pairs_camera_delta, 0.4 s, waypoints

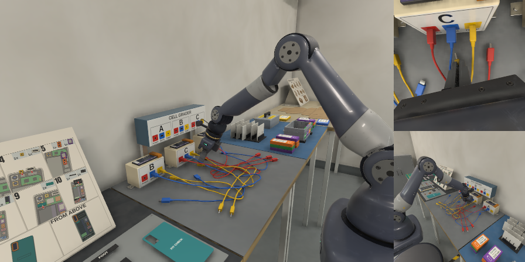R 19 126 939, -35 84 42, 41 -27 87, 4. Base. Camera 410, -4 -96 -28

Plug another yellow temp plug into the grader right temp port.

position x=-1 y=+4 z=-2 rotation rx=+0.0 ry=+0.1 rz=+0.1 grip=+12 | base forward=+0 left=+0 turn_left=+0.0
